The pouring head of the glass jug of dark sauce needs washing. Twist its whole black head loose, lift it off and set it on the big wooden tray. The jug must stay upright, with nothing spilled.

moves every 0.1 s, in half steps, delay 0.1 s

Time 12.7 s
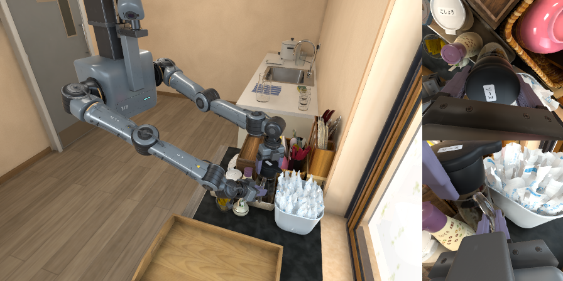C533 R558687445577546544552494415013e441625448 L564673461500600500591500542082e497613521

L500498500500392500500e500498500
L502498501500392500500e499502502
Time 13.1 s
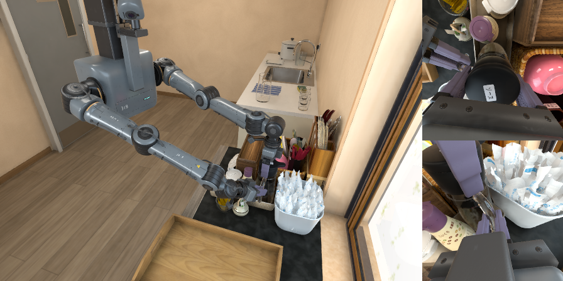C533 R558687445577546544552494415013e441625448 L564673461500600500530500595082e497613521

L500498500500390500500e501494498
L500498500500392500500e500500500
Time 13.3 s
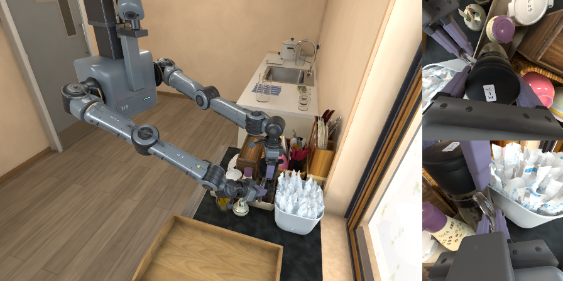C533 R558687445577546544552494415013e441625448 L564672461500600500479500598082e497612521

L502498501500392500500e497502501
L502498501500390500500e502500501
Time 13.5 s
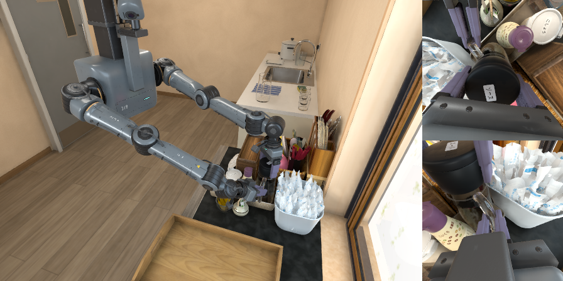C533 R558687445577546544552494415013e441625448 L564672461500600500450500587082e497613521

L502498501500390500500e500496500
L500498500500392500500e498498499
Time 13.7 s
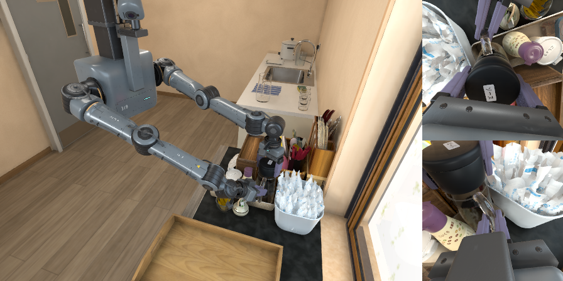C533 R558687445577546544552494415013e441625448 L564672461500600500419500559082e497612521

L500496500500392500500e498500499
L500496500500390500500e500500500
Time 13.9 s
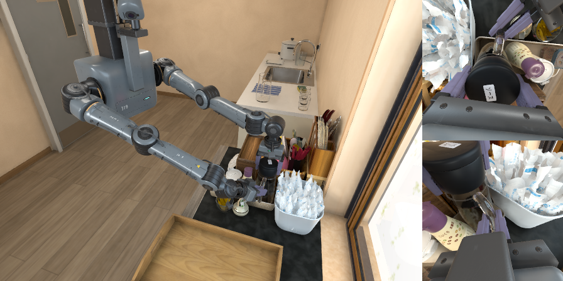C533 R558687445577546544552494415013e441625448 L564672461500600500402500522082e497612521

L500496500500392500500e500500500
L502496501500400500500e498492499
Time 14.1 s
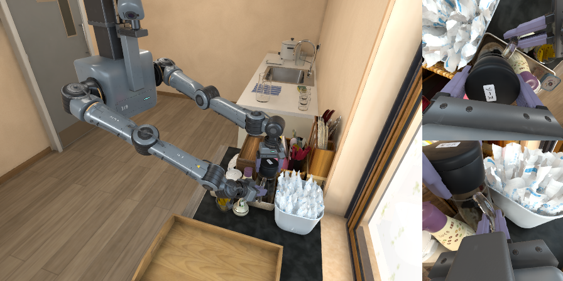C533 R558687445577546544552493415013e441625448 L564672461500600500402500481082e497612521

L500496500500410500500e501494498
L500496500500430500500
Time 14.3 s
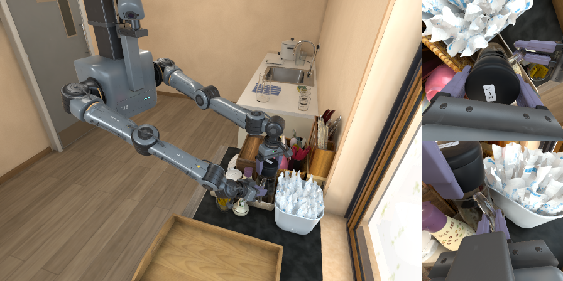C533 R558687445577546544552493415013e441625448 L564672461500600500415500447082e497612521

L500496500500450500500
L500496500500466500500
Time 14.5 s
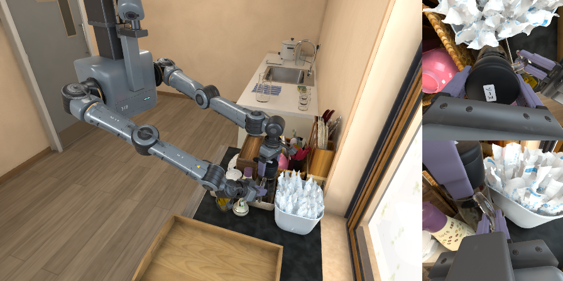C533 R558687445577546544552494415013e441625448 L564672461500600500431500428082e497610520

L500500500500478500500
hold
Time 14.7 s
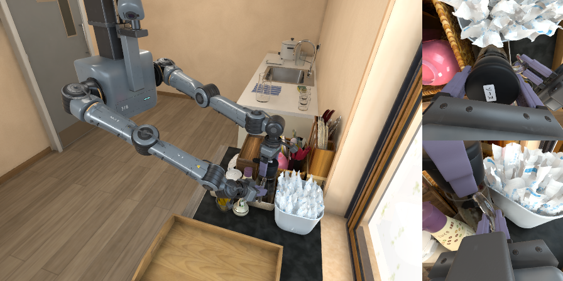C533 R558687445577546544552493415013e441625448 L564672461500600500437500422082e497610520

hold
hold
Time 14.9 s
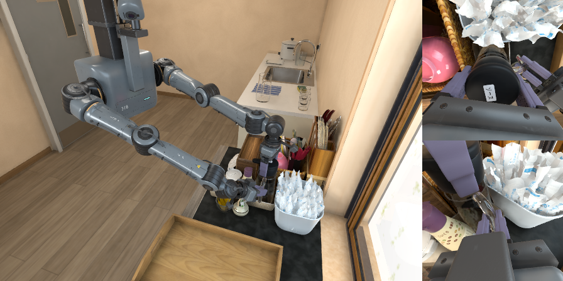C533 R558687445577546544552493415013e441625448 L564672461500600500440500420082e497609520

R497500501499498502526
hold
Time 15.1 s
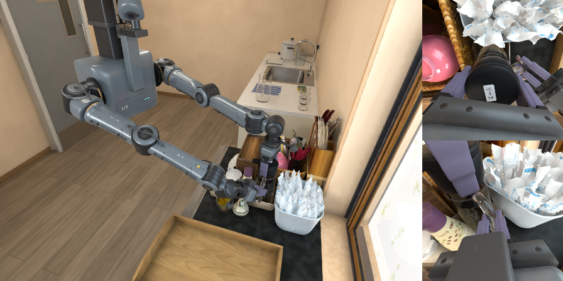C533 R558687445577547544552493415013e441625448 L564672461500600500441500419082e497609520

hold
L502500501500500500500
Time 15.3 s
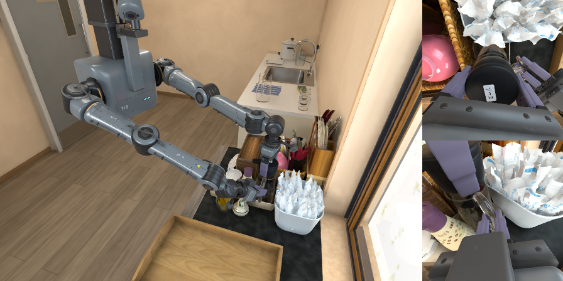C533 R558687445577547544553493415023e441625448 L564672461500600500441500419082e497609520

hold
hold
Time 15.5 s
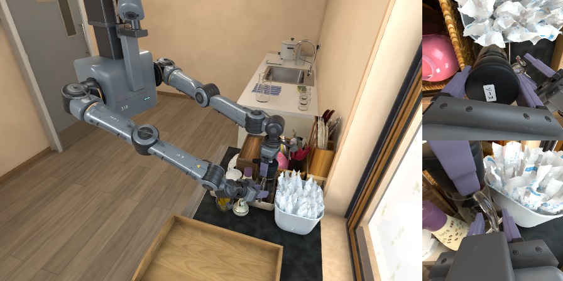C533 R558687445576547544553494415039e441625448 L564672461500600500441500419082e497609520

R499500502502500501500
R490496498502502501500e478514467 L502498501
